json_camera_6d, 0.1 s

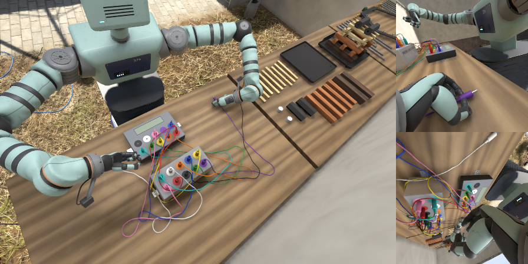R -170 88 558, 97 4 24, -21 -32 92, 10, tips 14 23 90, 15 56 91, 6 36 62. L 92 -162 970, -46 -7 89, 79 -48 37, 1, tips 15 -29 89, 16 -48 90, 6 -37 59. Base. Camera 1584, 14 -46 -88
{"right": {"position": [-0.170, 0.088, 0.558], "rotation": [-0.115, 0.947, 0.299, -0.211, -0.318, 0.924], "gripper": 0.010, "thumb": [0.014, 0.023, 0.090], "index": [0.015, 0.056, 0.091], "middle": [0.006, 0.036, 0.062]}, "left": {"position": [0.092, -0.162, 0.970], "rotation": [-0.404, -0.873, -0.274, 0.792, -0.483, 0.373], "gripper": 0.001, "thumb": [0.015, -0.029, 0.089], "index": [0.016, -0.048, 0.090], "middle": [0.006, -0.037, 0.059]}, "base": [0.000, 0.000, 0.000]}

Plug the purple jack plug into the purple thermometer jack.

{"right": {"position": [-0.170, 0.089, 0.558], "rotation": [-0.115, 0.947, 0.299, -0.211, -0.317, 0.925], "gripper": 0.011, "thumb": [0.014, 0.023, 0.090], "index": [0.014, 0.056, 0.091], "middle": [0.006, 0.036, 0.062]}, "left": {"position": [0.093, -0.165, 0.955], "rotation": [-0.400, -0.879, -0.261, 0.796, -0.474, 0.376], "gripper": 0.000, "thumb": [0.017, -0.043, 0.082], "index": [0.019, -0.035, 0.083], "middle": [0.005, -0.037, 0.056]}, "base": [0.000, 0.000, 0.000]}
